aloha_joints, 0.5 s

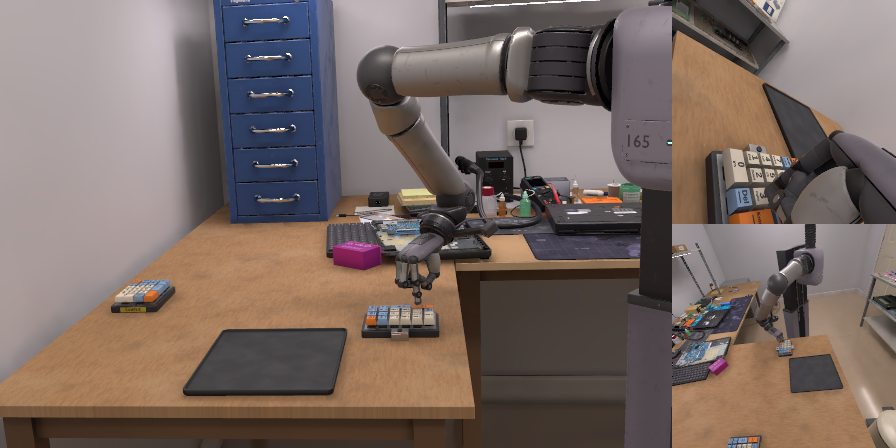R joints 101 69 -49 107 -79 90 5, 96 -425 49, 21 10 -97, 98 -5 21, 0, tips 18 37 67, 14 41 105, 5 37 63, -9 34 55. Torso joints 807. Base. Camera 1040 461 464, -64 -74 -21, -75 66 -5
[1.754, 1.210, -0.855, 1.874, -1.386, 1.568, 0.079, 0.00, 0.018, 0.037, 0.067, 0.014, 0.041, 0.105, 0.005, 0.037, 0.063, -0.009, 0.034, 0.055, 0.807, 0.000, 0.000, 0.000]

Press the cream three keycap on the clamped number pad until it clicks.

[1.749, 1.235, -0.824, 1.852, -1.392, 1.538, 0.076, 0.00, 0.018, 0.037, 0.067, 0.014, 0.040, 0.105, 0.005, 0.036, 0.063, -0.009, 0.034, 0.056, 0.807, 0.000, 0.000, 0.000]
